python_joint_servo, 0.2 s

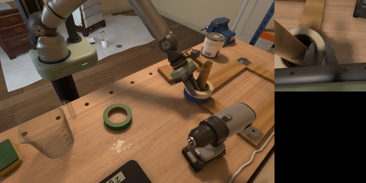R joints 123 -51 148 87 10 5 -157, 674 379 68, 72 15 -68, 20 -98 0, 20. Torso joints 534. Camera 884 -93 519, -55 44 -71, 60 80 3
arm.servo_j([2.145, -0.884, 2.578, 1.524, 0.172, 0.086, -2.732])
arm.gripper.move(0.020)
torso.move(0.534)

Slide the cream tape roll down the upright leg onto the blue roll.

arm.servo_j([2.144, -0.886, 2.578, 1.523, 0.176, 0.085, -2.735])
arm.gripper.move(0.035)
